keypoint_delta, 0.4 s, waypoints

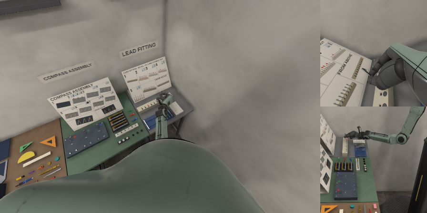R 19 791 657, -43 39 82, 90 9 43, 0, tips 19 47 148, 22 67 150, 8 53 80, -13 51 71. Base. Head 14 56. Camera 1689, 0 83 56, 100 0 0

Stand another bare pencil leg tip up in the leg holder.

R501505500t501503499i500496499m500500499r500500499 B500500500
